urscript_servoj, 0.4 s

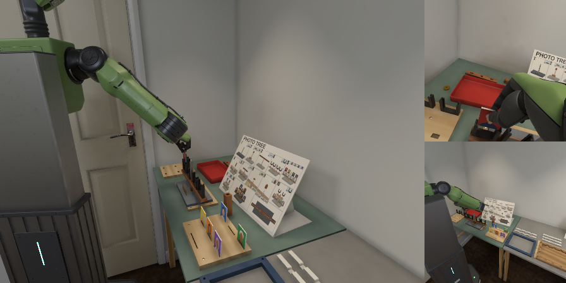R joints -25 48 125 -86 111, 357 -417 188, 30 2 -96, 18 -98 4, 0, tips 15 41 124, 17 53 125, 7 44 69, -10 38 59. Torso joints 845. Base. Camera -779 -549 558, 96 -2 -28, -3 -100 -3
servoj([-0.4365, 0.8347, 2.1746, -1.4981, 1.9460])
rq_move(255)
set_thumb([0.015, 0.041, 0.124])
set_index([0.017, 0.053, 0.125])
set_middle([0.007, 0.044, 0.069])
set_ring([-0.010, 0.038, 0.059])
set_torso([0.845])
set_base([0.000, 0.000, 0.0000])

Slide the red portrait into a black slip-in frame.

servoj([-0.4371, 0.8282, 2.1684, -1.4908, 1.9424])
set_thumb([0.016, 0.052, 0.120])
set_index([0.018, 0.043, 0.121])
set_ring([-0.010, 0.039, 0.060])
